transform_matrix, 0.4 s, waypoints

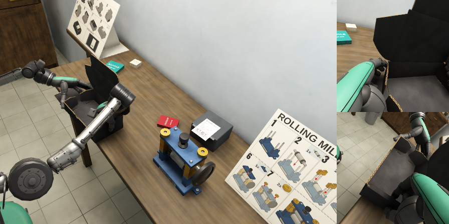R 636 -125 860, 0 -10 -100, -9 99 -10, 3, tips 16 34 123, 16 59 124, 7 45 64, -10 43 58, -22 42 52. L 617 78 856, 7 -79 -61, -100 -10 1, 96, tips 14 28 114, 22 -121 114, 4 -122 116, -12 -117 116, -24 -80 110. Base. Camera 377 -727 1559, 49 53 -69, 78 -62 7
right matrix: -0.996 -0.090 0.004 0.636 -0.090 0.991 -0.096 -0.125 0.005 -0.096 -0.995 0.860; gripper: 0.003; thumb: 0.016 0.034 0.123; index: 0.016 0.059 0.124; middle: 0.007 0.045 0.064; ring: -0.010 0.043 0.058; little: -0.022 0.042 0.052
left matrix: 0.069 -0.995 0.069 0.617 -0.606 -0.097 -0.790 0.078 0.793 0.013 -0.610 0.856; gripper: 0.096; thumb: 0.014 0.028 0.114; index: 0.022 -0.121 0.114; middle: 0.004 -0.122 0.116; ring: -0.012 -0.117 0.116; little: -0.024 -0.080 0.110
base: 0.000 0.000 0.000

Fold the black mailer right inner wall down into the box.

right matrix: -0.996 -0.091 0.004 0.636 -0.091 0.990 -0.107 -0.124 0.006 -0.107 -0.994 0.860; gripper: 0.006; thumb: 0.015 0.031 0.124; index: 0.015 0.059 0.125; middle: 0.006 0.044 0.075; ring: -0.010 0.040 0.067; little: -0.021 0.040 0.060
left matrix: 0.082 -0.995 0.060 0.617 -0.600 -0.098 -0.794 0.077 0.796 0.029 -0.605 0.852; thumb: 0.014 0.027 0.115; little: -0.031 -0.078 0.111
